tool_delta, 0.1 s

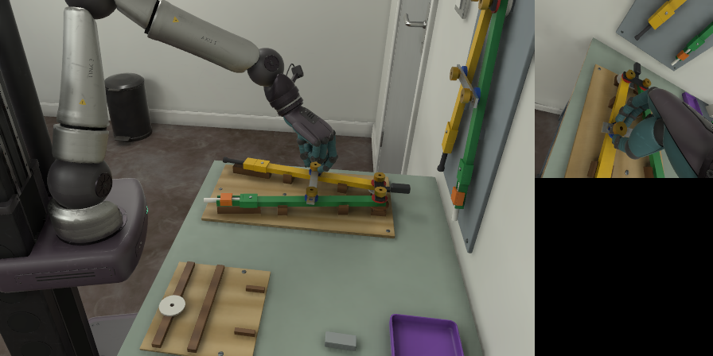R 102 529 877, 0 100 0, 89 0 -46, 18, tips 15 30 124, 24 62 125, 6 63 125, -10 40 66, -21 39 59. Base. Camera 593, 0 54 84, 100 1 0

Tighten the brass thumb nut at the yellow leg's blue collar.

R502499501500500520482t502519493i499491497m500491496r500500497l501500497 B500500500
